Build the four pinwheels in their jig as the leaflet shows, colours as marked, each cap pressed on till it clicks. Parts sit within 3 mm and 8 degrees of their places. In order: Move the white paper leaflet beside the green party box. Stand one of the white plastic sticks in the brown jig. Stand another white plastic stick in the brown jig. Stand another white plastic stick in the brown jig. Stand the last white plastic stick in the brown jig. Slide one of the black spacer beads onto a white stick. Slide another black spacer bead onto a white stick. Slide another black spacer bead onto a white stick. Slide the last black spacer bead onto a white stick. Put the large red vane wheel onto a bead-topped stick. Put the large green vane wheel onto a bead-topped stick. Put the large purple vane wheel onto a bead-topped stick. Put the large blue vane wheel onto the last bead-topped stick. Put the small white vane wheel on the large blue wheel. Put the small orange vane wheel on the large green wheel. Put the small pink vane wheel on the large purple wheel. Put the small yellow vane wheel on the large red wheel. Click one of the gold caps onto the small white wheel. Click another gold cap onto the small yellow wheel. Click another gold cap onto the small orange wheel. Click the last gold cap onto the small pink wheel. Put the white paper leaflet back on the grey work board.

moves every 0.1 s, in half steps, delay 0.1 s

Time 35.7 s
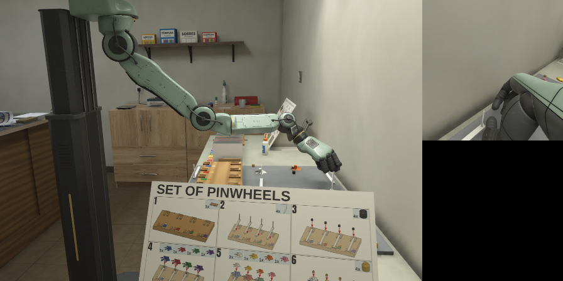C512 R615605569544589513541493409007t522538629i524575631m508552589r487548580e489548581

R515520506
R513520505
R512514504t500501500i500498500
R507510504i500499500
R504508502t500503499i500497499m500500498r500500498
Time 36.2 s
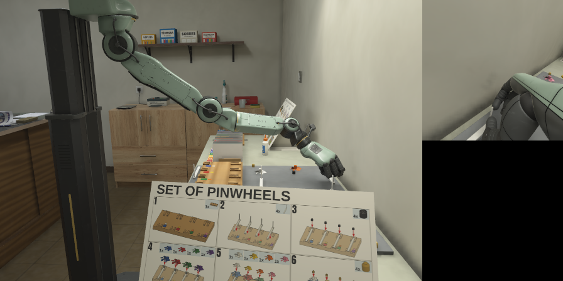C512 R619610571544589514541493409007t523538629i524575631m508552589r487548580e495540582

R504506502t500502500i500497500m500500501r500500499
R504504502t499504500i500495500m500500501r500500501
R502502501t500503500r500500501
Rt500503500i501495500
Rt500503500i501495500
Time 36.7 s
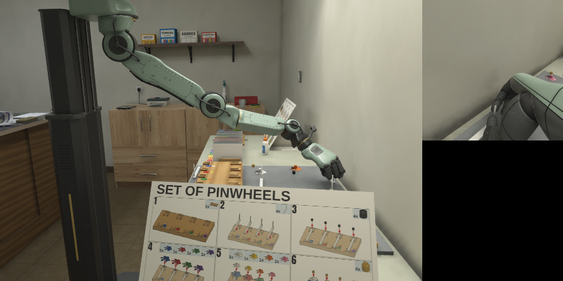C512 R620612571544589513541493409000t522542629i524570631m508552590r487548580e498536582

Rt500503500i501495500
Rt500504500i500495500
Rt500501500i500497500
Rt500501499i500498499m500500499r500500499
Rt501504497i501496496m500500497r500500497
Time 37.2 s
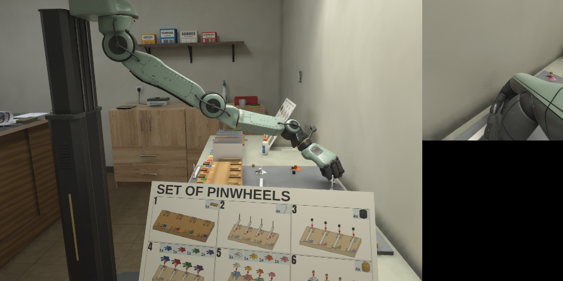C512 R620612571544589513541493409000t522545629i525564632m508552590r487548580e498536582

Rt501506497i501494496m500499496r500500496
Rt501506497i501495497m500500496
Rt501506497i501495497m500500496r500500496
R500496500m500500496
R500490500m500500496r500500497
